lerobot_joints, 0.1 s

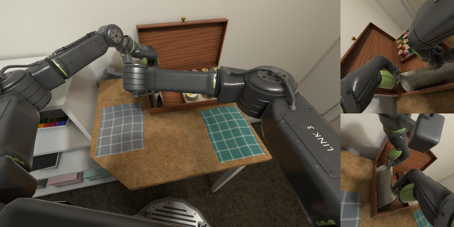R joints 88 -9 -95 78 -142 91 -83, 533 140 110, 24 -3 -97, 96 -14 24, 0, tips 16 43 122, 22 51 126, 3 47 125, -13 47 121, -27 49 109. L joints 79 39 -74 69 97 -53 -37, 646 180 111, 19 -4 -98, -53 84 -14, 0, tips 19 -44 122, 20 -57 126, 6 -48 126, -13 -47 122, -28 -49 110. Torso joints 334. Base. Head 9 52. Camera 98 14 516, 61 9 -79, 15 -99 0
{"right_j1.pos": 88.1, "right_j2.pos": -9.4, "right_j3.pos": -94.7, "right_j4.pos": 78.1, "right_j5.pos": -141.8, "right_j6.pos": 91.3, "right_j7.pos": -82.5, "right_grip.pos": 0, "right_thumb_x.pos": 16.2, "right_thumb_y.pos": 42.9, "right_thumb_z.pos": 122.1, "right_index_x.pos": 22.1, "right_index_y.pos": 51.0, "right_index_z.pos": 125.5, "right_middle_x.pos": 2.6, "right_middle_y.pos": 46.8, "right_middle_z.pos": 125.1, "right_ring_x.pos": -12.6, "right_ring_y.pos": 46.7, "right_ring_z.pos": 121.5, "right_little_x.pos": -27.2, "right_little_y.pos": 49.2, "right_little_z.pos": 109.3, "left_j1.pos": 79.2, "left_j2.pos": 38.7, "left_j3.pos": -74.0, "left_j4.pos": 68.7, "left_j5.pos": 96.6, "left_j6.pos": -52.7, "left_j7.pos": -36.7, "left_grip.pos": 0, "left_thumb_x.pos": 18.7, "left_thumb_y.pos": -43.9, "left_thumb_z.pos": 121.9, "left_index_x.pos": 20.1, "left_index_y.pos": -56.9, "left_index_z.pos": 125.8, "left_middle_x.pos": 6.3, "left_middle_y.pos": -47.8, "left_middle_z.pos": 125.9, "left_ring_x.pos": -12.6, "left_ring_y.pos": -47.1, "left_ring_z.pos": 121.8, "left_little_x.pos": -27.8, "left_little_y.pos": -49.2, "left_little_z.pos": 109.6, "t1.pos": 334.0, "forward.pos": 0.0, "left.pos": 0.0, "turn_left.pos": 0.0, "pan.pos": 8.7, "tilt.pos": 51.7}

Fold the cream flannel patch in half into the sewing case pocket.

{"right_j1.pos": 89.2, "right_j2.pos": -11.4, "right_j3.pos": -93.8, "right_j4.pos": 76.6, "right_j5.pos": -140.8, "right_j6.pos": 92.2, "right_j7.pos": -83.0, "right_grip.pos": 0, "right_thumb_x.pos": 19.2, "right_thumb_y.pos": 68.6, "right_thumb_z.pos": 108.8, "right_index_x.pos": 18.9, "right_index_y.pos": 32.1, "right_index_z.pos": 116.3, "right_middle_x.pos": 4.9, "right_middle_y.pos": 37.4, "right_middle_z.pos": 119.8, "right_ring_x.pos": -12.5, "right_ring_y.pos": 47.0, "right_ring_z.pos": 121.4, "right_little_x.pos": -27.1, "right_little_y.pos": 49.8, "right_little_z.pos": 109.3, "left_j1.pos": 79.9, "left_j2.pos": 40.4, "left_j3.pos": -73.2, "left_j4.pos": 69.9, "left_j5.pos": 97.3, "left_j6.pos": -54.4, "left_j7.pos": -37.1, "left_grip.pos": 0, "left_thumb_x.pos": 18.1, "left_thumb_y.pos": -63.7, "left_thumb_z.pos": 112.3, "left_index_x.pos": 19.6, "left_index_y.pos": -39.5, "left_index_z.pos": 118.7, "left_middle_x.pos": 5.2, "left_middle_y.pos": -39.3, "left_middle_z.pos": 121.1, "left_ring_x.pos": -12.6, "left_ring_y.pos": -47.8, "left_ring_z.pos": 121.7, "left_little_x.pos": -27.4, "left_little_y.pos": -49.6, "left_little_z.pos": 109.5, "t1.pos": 334.0, "forward.pos": 0.0, "left.pos": 0.0, "turn_left.pos": 0.0, "pan.pos": 8.6, "tilt.pos": 51.6}
